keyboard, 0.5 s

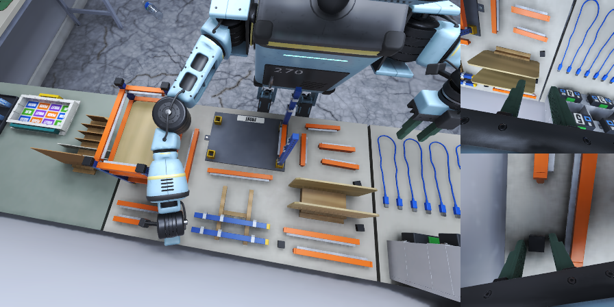R -255 819 6, -27 96 -4, -13 0 99, 38. L 439 506 226, -3 98 -21, 99 0 -16, 39. Base. Camera 834, -4 94 34, 100 5 0

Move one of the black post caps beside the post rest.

R> x38
